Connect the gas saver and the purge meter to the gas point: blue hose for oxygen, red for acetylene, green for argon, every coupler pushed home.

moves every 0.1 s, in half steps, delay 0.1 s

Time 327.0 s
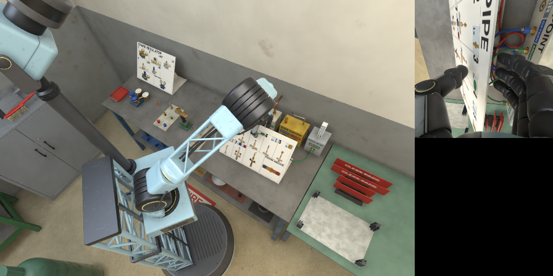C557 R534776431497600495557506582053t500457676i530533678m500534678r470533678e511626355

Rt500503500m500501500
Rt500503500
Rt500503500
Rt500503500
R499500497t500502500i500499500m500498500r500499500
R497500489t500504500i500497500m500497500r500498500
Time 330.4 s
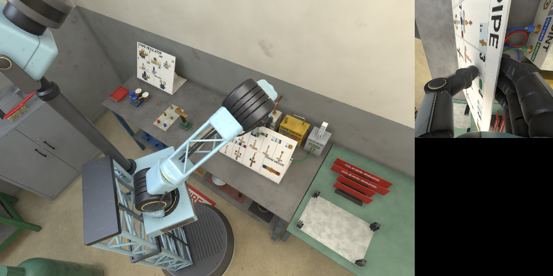C557 R533776428497600495558506581003t500479675i530508678m500506678r470506678e511625353

Rt500512495i500494497m500493496r500493497
Rt500525488i500487494m500486493r500487494
Rt500532483i500484492m500483491r500483491
R501498505504500498500t500529484
R504498512508502495500i500485493m500482492
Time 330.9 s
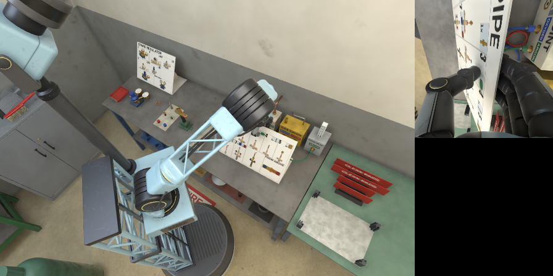C557 R534776428497600495558506581000t500483674i530505676m500504677r470504677e511625353

R506498513510504492500m500482491
R505498515511504493500t500528485
R504500516511502493500r500483492
R505502515510502492500
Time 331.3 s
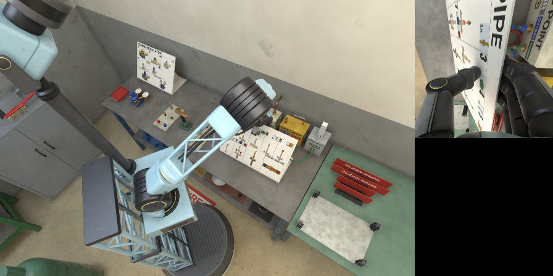C557 R535776431500600501560499580000t500483674i530505676m500504677r470505677e509624353

hold
R500504507504502498500
hold
hold
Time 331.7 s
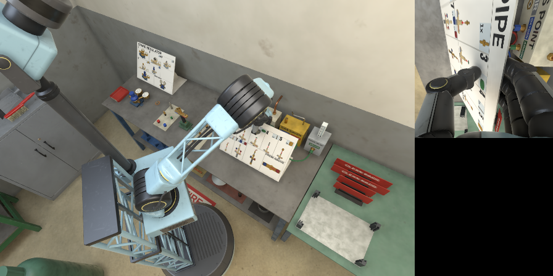C557 R535775433503600504561495579000t500483673i530505677m500505678r470505677e508622354

R498504499499500502500t500526487i500485493m500483492r500484492
R493504496495498504500t500521490i500488494m500486493r500487493
R491504495494496506500t500516494i500491496m500489495r500489495
R491502495492496505500t500510496i500494497m500492496r500492496
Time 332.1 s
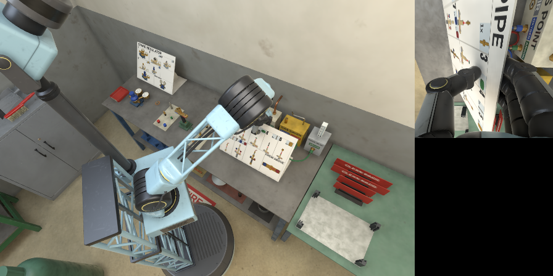C557 R535776432502600502560498580000t500483673i530505677m500505678r470505677e509623354

R491500495492498505500t500505499i500496499m500495498r500495498
R491500495492498505500t500504499i500497499m500496498r500497498
R495500497495498504500t500502500i500497499r500497499
R498500499t500502500r500498499
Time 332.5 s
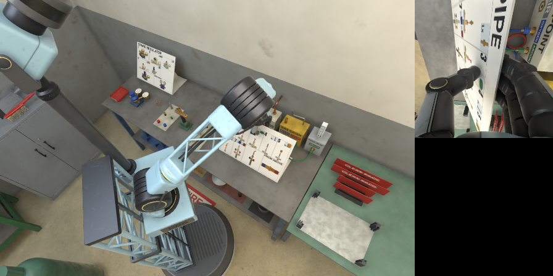C557 R533776431497600496558505581000t500482675i530506677m500505678r470505677e510625355

Rt500501500i500498499m500497498
Rr500499499
Rt500501500m500497499
hold
Rm500497499
R501502498t500501500r500499500
Ri500499499
hold
Rt500501500m500498499
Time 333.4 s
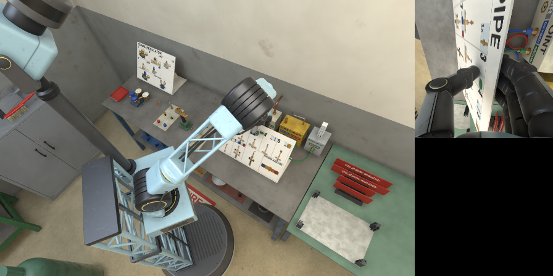C557 R533776430497600495558506581001t500481675i530506677m500505678r470505677e510625355

hold
R499502497
R498502496500498500500
Rt500501500i500499500m500499500
Rt500501500i500499500m500499500r500499500
Rt500499500i500501500m500501500r500501500
hold
Rt500498500i500502500m500502500r500502500
Rt500498500i500502500r500502500
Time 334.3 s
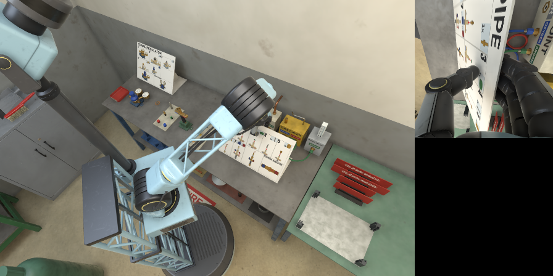C557 R532776430497600495557506582004t500479676i530507677m500506678r470506677e510625355

Rt500494500i500506500m500505500r500506500
Rt500490500i500513500m500512500r500513500
Rt500488500i500516501m500518500r500517501
Rt500488500i500516501m500518500r500517501
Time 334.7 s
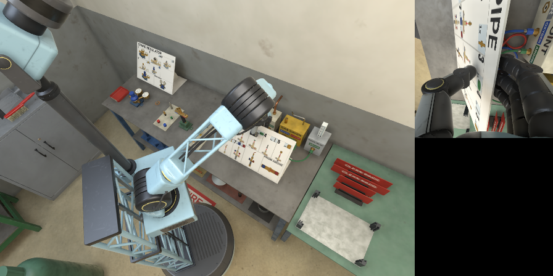C557 R532776430497600495557506582019t500472676i530516677m500514678r470515677e510625355

Rt500489500i500513500m500516500r500515500
Ri500509500r500510500
Rt500496500r500506500
Rt500499500
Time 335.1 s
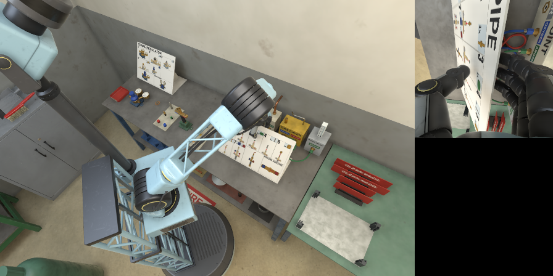C557 R532776430497600495557506582049t500460676i530532678m500532678r470532678e510625355

Rt500501500m500501500
Rt500502500i500501500
Rt500503500
Rt500504500
Rt500503500
R502490504
R507470511496500502500
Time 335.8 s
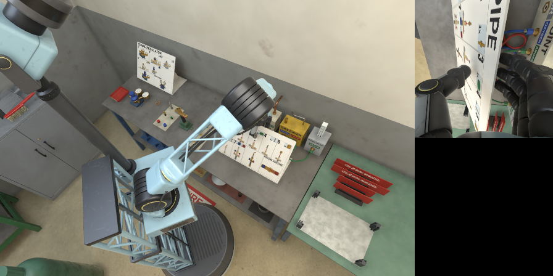C557 R532776430497600495557506582047t500464676i530533678m500533678r470533678e510625355

R515450518e499496495
R516436524496500502500
R516426524501502498500
R512418523508502495500
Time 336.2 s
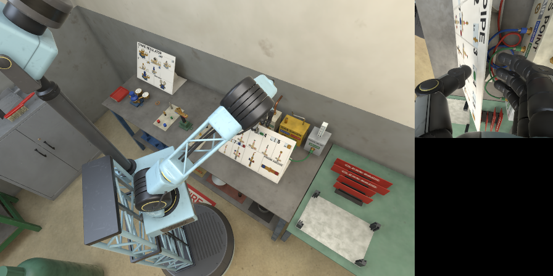C557 R536765434495600493557508581046t500464676i530533678m500533678r470533678e508622353

R507414520514502492500
R507416516517502487500e458446461
R503418514518502485500e455446459
R503420514519502488500e451448461
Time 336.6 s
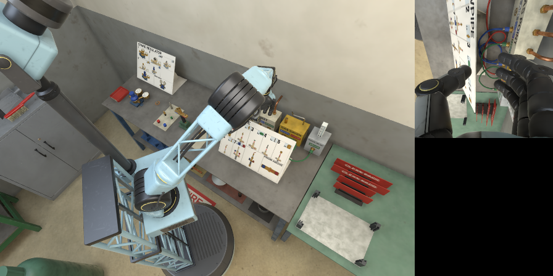C557 R537749438502600502559497581046t500464676i530533678m500533678r470533678e501613348

R502428513518500490500e452456467
R504440509515500490500e460464474
R503460507510502492500e474476482
R502482504e489490491
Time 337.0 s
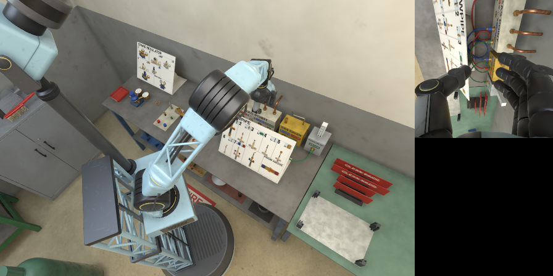C557 R538733441511598514558482579046t500464676i530533678m500533678r470533678e491604341

Re498500499
hold
hold
hold
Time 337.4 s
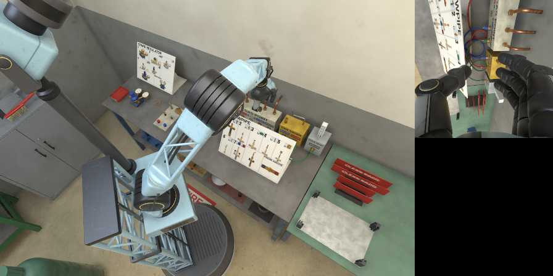C557 R539731442513598516559480578046t500464676i530533678m500533678r470533678e490602340

hold
hold
hold
hold
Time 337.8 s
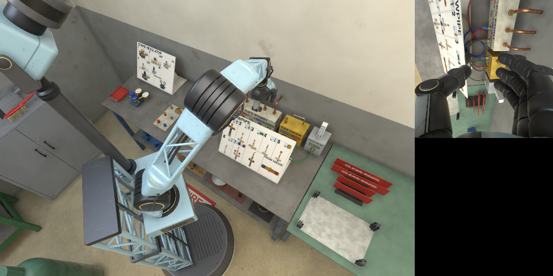C557 R539731442513598516559480578046t500464676i530533678m500533678r470533678e490602340

hold
hold
hold
hold
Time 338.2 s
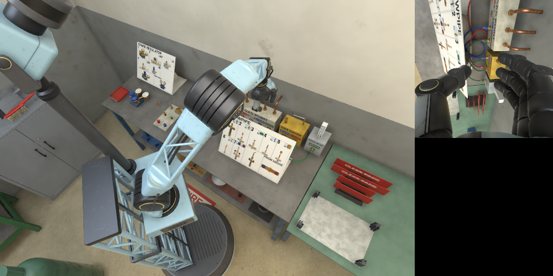C557 R539731442513598516559480578046t500464676i530533678m500533678r470533678e490602340

done
